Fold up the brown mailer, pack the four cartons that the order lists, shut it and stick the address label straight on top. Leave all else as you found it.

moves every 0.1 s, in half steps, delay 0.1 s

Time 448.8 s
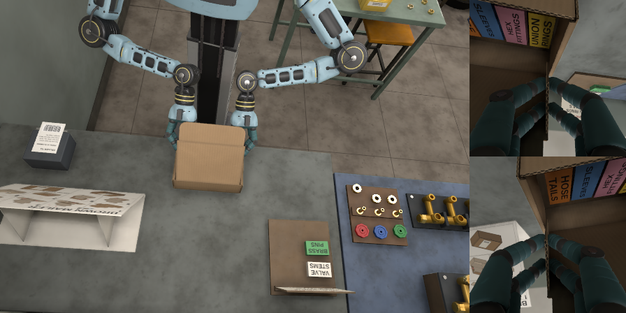C562 R482732379495560420599491487000t518492630i519505630m481506631r481493631e415689453 L531732377501560420599509508000t519506630i519493630m481493631r481506630e601670428

R492540525461484517500 L507540528459518485500
R494526517477486516500 L505524518476514486500
hold
R497504505496496505500
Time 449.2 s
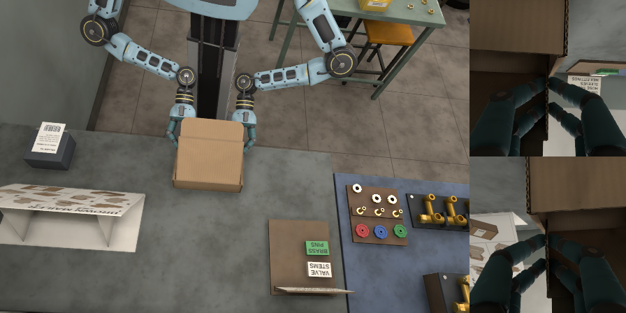C562 R481737381497545411600497495000t518492630i519505630m481506631r481493631e414691456 L532737380498545411600502499000t519506630i519493630m481493631r481506630e600674430

R498502504
hold
hold
Rt500510495i500484491m500481490r500518491
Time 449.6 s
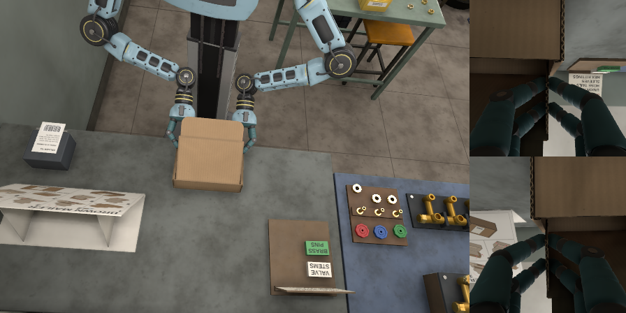C562 R481737382497543410600499496000t518492630i519506630m481506631r481492631e413691456 L532737380498544410600502498000t519506630i519493630m481493631r481506630e599674430

Rt500504498i500494497m500493497r500506497
Rt500499500i500501500m500501500r500499500
Rt500497500i500503500m500503500r500497500
Rt500496500i500505500m500505500r500496500
Rt500483500i500518500m500520499r500482499
Rt500471500i500529500m500529499r500471499
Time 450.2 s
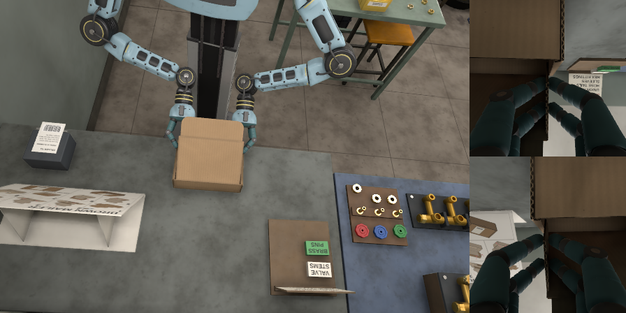C562 R481737382497544410600499496022t518479631i519517631m481518632r481481631e414691456 L532737380498544410600502498000t519506630i519493630m481493631r481506630e599674430

Rt500472500i500530500m500529499r500471499
Rt500484500r500481500
Rm500510500r500491500 Lm500523486
hold
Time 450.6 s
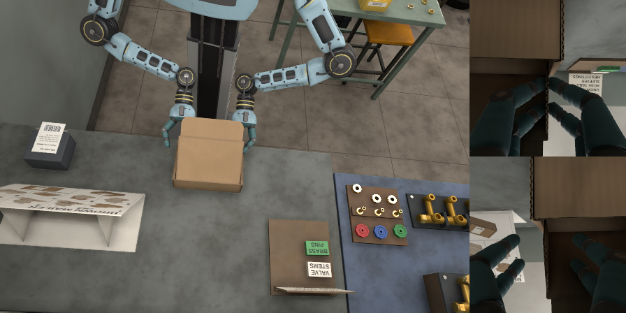C562 R481737382497544410600499496068t518458631i519542631m481542631r481458631e414691456 L532737380498544410600501498000t519506630i519493630m481493631r481506630e599674430

Ri500502500
R498498504
R499492517
R499484530
R500480542
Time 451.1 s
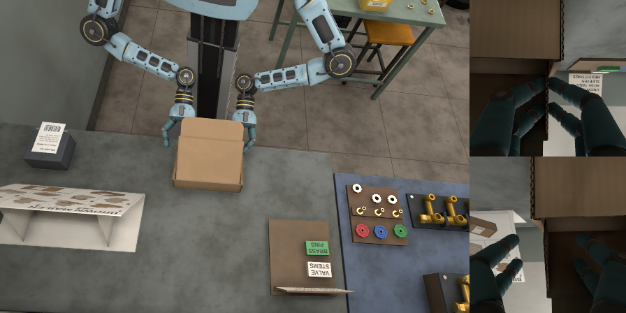C562 R481737383497544410600499496069t518458631i519542631m481543631r481458631e413691457 L532737380498544410600501498000t519506630i519493630m481493631r481506630e599674430

R500478547
R498478546
R489480541e480496510
R459486531
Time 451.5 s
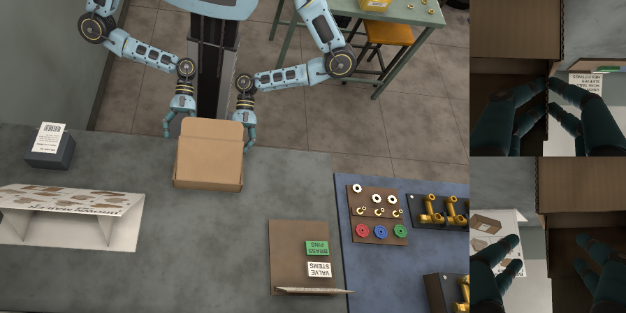C562 R480733391497544410600499496069t518458631i519542631m481543631r481458631e410691460 L532737380498544410600501498000t519506630i519493630m481493631r481506630e599674430

R424494519
R403494509505498504500
R399490503510494511500
R423472490528486529500e434440489
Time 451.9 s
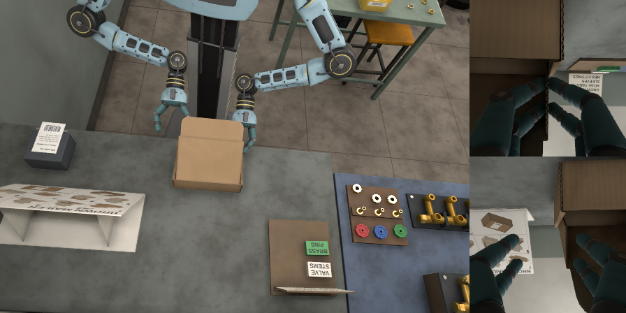C562 R466731393497546411600501498069t518458631i519542631m481543631r481458631e398686464 L532737380498544410600501498000t519506630i519493630m481493631r481506630e600675430

R453454478545478546500e460438454
R479442470557472558500e488440423
R490436469563468563500 Lt500486493
R497434470567466565500
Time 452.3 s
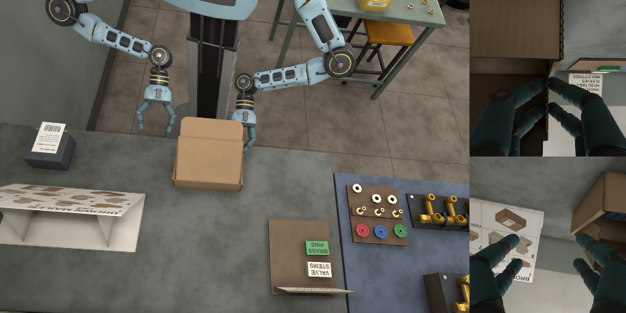C562 R460725390493564424596525512069t518458631i519542631m481543631r481458631e393675454 L532737380498544410600501498000t519506630i519493630m481493631r481506630e599675430

R499434469567462563500
R504434469562454561500
R510438469557444556500
R519444474547430545500
